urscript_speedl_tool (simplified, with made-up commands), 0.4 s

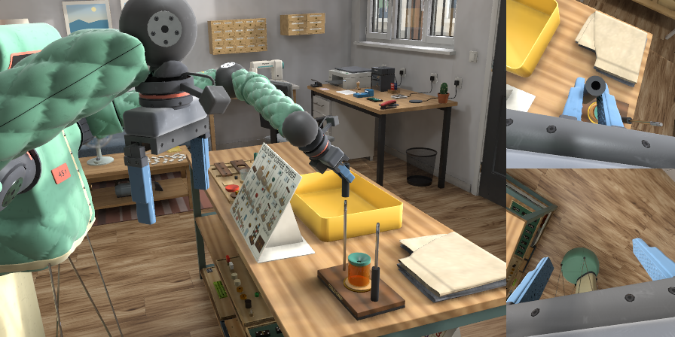R -110 223 564, 0 100 0, -45 0 -89, 110. L 229 430 1180, 61 73 31, 45 0 -89, 18. Base. Camera 742, -1 32 95, 100 5 0

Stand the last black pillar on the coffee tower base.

right: speedl(in_tool([0.000, 0.000, 0.000, 0.00, 0.00, 0.00]), a=5)
right: rq_move(0)
left: speedl(in_tool([-0.019, 0.000, 0.022, 0.00, 0.00, 0.00]), a=5)
left: rq_move(255)
set_base([0.000, 0.000, 0.000])
